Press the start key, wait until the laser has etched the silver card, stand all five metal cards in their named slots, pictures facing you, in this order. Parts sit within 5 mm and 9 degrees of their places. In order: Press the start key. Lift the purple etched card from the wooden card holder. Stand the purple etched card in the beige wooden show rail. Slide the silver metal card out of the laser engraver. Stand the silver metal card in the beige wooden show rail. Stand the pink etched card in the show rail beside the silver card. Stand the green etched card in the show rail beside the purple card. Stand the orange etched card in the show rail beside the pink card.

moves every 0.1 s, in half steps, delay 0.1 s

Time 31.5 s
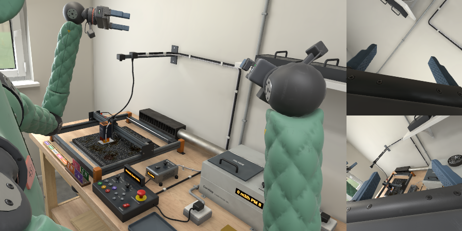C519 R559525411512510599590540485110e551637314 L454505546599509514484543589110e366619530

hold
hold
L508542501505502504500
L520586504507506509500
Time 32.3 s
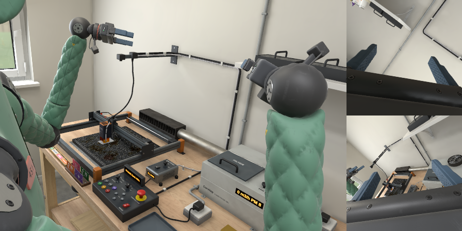C519 R559525411512510599590540485110e551637314 L459528548598516509485536592110e365637518

L506612496509506510500
L502612495509506510500
L497612492508508512500e480562435
L493614491508506512500e479560432
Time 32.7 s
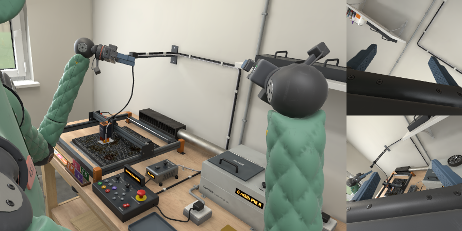C519 R559525411512510599590540485110e551637314 L461552548597522506487529595110e361651505

L489612486509506510500
L486608483507506509500
L480606480507506509500
L475606478507506509500e467542425
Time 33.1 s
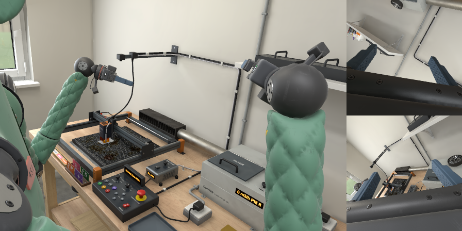C519 R559525411512510599590540485110e551637314 L458575545596529503490523597110e354663489

L469606476509506510500e466540422
L468606473506506511500e463534420
L463604469506506511500e459530419
L459600469507506509500e458526416
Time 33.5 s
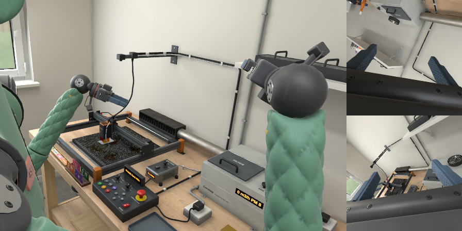C519 R559525411512510599590540485110e551637315 L452598541593536501492518598110e345671470

L455596467507506509500e458522416
L451596463507506509500e455516413
L448592460507506509500e454512415
L444588458508504512500e454508415
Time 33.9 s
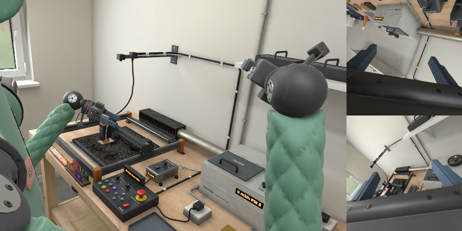C519 R559525411512510599590540485110e551637315 L443619534591541499496512599110e335675451

L441588455508504512500
L439580454507506509500
L436580452507506509500
L437570455507504509500
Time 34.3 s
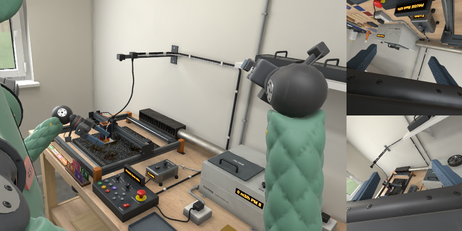C519 R559525411512510599590540485110e551637315 L430637525588548498498507600110e324675431

L442558457505504509500e466490428
L443552460505504509500e469490436
L449544462505504509500e473488442
L447544462505504509500e471484442
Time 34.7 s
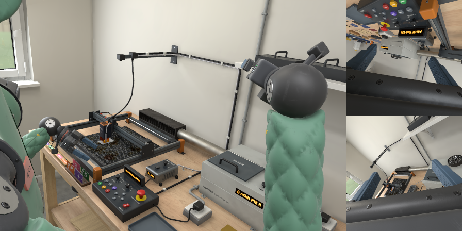C519 R559525411512510599590540485110e551637315 L420649518585553498501503600110e319673419

L454536465503504508500
L463530471502502505500
L479516482
hold
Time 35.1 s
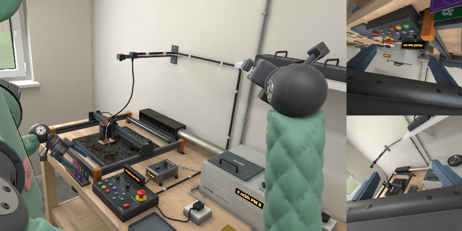C519 R559525411512510599590540485110e551637315 L410657512582557498503500600110e313670407

hold
L498496499
L503498499502502501460
L527502499502502501460
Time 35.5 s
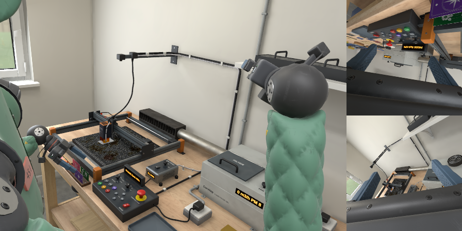C519 R559525411512510599590540485110e551637315 L409658511582557498503500600110e312669406

L555506498500502500460
L571508498500502500460e539524530
L571512498500502500460e542526529
L562522499500500500460e539522521
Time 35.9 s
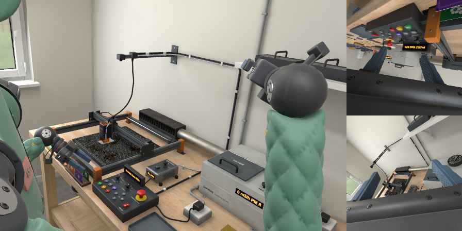C519 R559525411512510599590540485110e551637315 L420660511582558497504500600070e319673411

L551532498500500500460e534518513
L534542497502500501460e529514499
L523550497502500501476e523512493
L512552497500500500500e518508488
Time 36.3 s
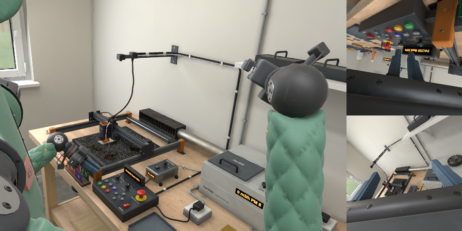C519 R559525411512510599590540485110e551637315 L430666511582558496505500600004e323675411

L507550499e516506489
L503538499e510504491
L499528497e509504495
L499518497
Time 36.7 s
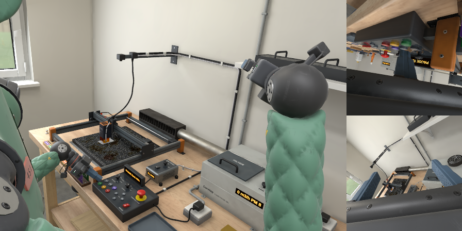C519 R559525411512510599590540485110e551637315 L432677511582558496505500600000e326677408

L499516497
L498510499
hold
hold
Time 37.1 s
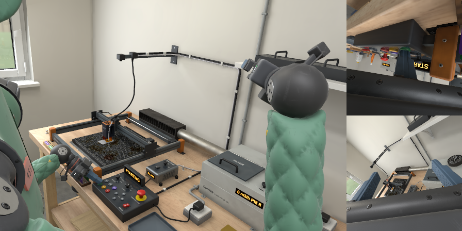C519 R559525411512510599590540485110e551637315 L432680511582557496505500600000e326677407

hold
L496500498499502502515
L479468498500510504500
L459436499500520504500
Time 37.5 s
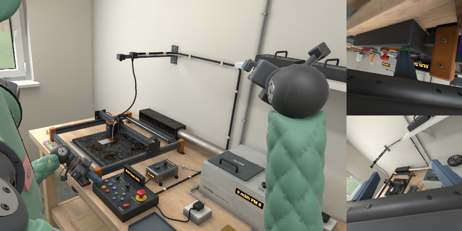C519 R559525411512510599590540485110e551637315 L432679511582557495506500600001e324676408

L439434510502530505500e442468582
L429458523501536503500
L425474533501538503500
L426482535501538503500
